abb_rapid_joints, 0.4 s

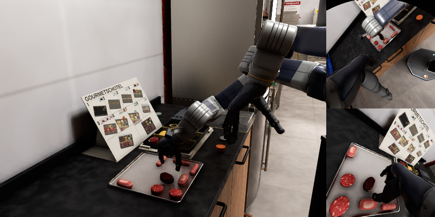R joints 4 53 -68 83 13 -115 103, 503 -50 63, 0 0 -100, 66 -75 0, 40, tips 15 9 124, 15 84 126, 6 44 74, -10 40 66, -21 39 59. L joints -61 98 58 125 -100 -114 -100, 303 186 272, -30 22 -93, -76 53 37, 96, tips 15 12 123, 21 -106 124, 4 -106 125, -13 -107 122, -28 -104 102. Torso joints 669. Base. Camera 567 792 549, -5 -95 -31, -100 6 -3
T_ROB_R: MoveAbsJ [4.3,53.2,-68.3,82.7,12.7,-115.2,103.1], vmax, fine, tool0;
T_ROB_R: g_MoveTo 39.5;
T_ROB_R: Set_thumb [15.0,9.2,124.4];
T_ROB_R: Set_index [14.7,83.9,125.6];
T_ROB_R: Set_middle [6.1,43.6,74.1];
T_ROB_R: Set_ring [-9.8,40.1,65.7];
T_ROB_R: Set_little [-21.0,39.0,59.5];
T_ROB_L: MoveAbsJ [-61.2,97.6,57.8,125.0,-100.0,-113.9,-99.8], vmax, fine, tool0;
T_ROB_L: g_MoveTo 96.0;
T_ROB_L: Set_thumb [15.1,12.0,123.1];
T_ROB_L: Set_index [21.1,-105.7,124.2];
T_ROB_L: Set_middle [4.0,-106.2,125.3];
T_ROB_L: Set_ring [-12.5,-106.9,121.5];
T_ROB_L: Set_little [-28.1,-104.4,102.2];
Set_torso [669.2];
Set_base [0.0,0.0,0.0];

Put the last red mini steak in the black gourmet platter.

T_ROB_R: MoveAbsJ [2.3,52.8,-68.1,78.2,12.1,-111.8,103.5], vmax, fine, tool0;
T_ROB_R: g_MoveTo 42.5;
T_ROB_R: Set_thumb [14.9,7.2,124.4];
T_ROB_R: Set_index [14.7,85.9,125.6];
T_ROB_R: Set_middle [6.1,43.6,74.3];
T_ROB_R: Set_ring [-9.9,40.4,64.9];
T_ROB_R: Set_little [-20.8,38.9,59.5];
Set_base [0.1,-0.1,0.0];
